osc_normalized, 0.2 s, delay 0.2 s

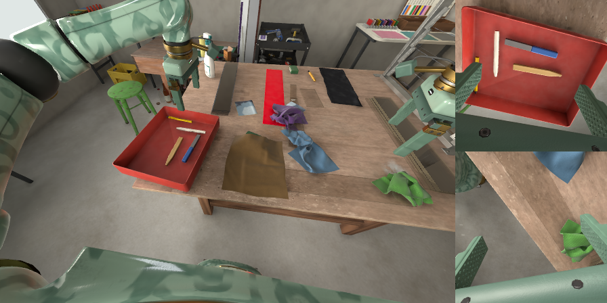R 467 -370 308, -1 0 -100, 94 -34 -1, 110. L 569 195 305, 7 4 -100, -99 14 -6, 110. Base. Head 8 52. Camera 142 10 583, 61 9 -79, 14 -99 0

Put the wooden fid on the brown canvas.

[0.000, 0.000, 0.000, 0.000, 0.000, 0.000, -1.00, -0.007, -0.003, -0.001, -0.007, 0.005, -0.002, -1.00, 0.000, 0.000, 0.000, 0.000, 0.000]
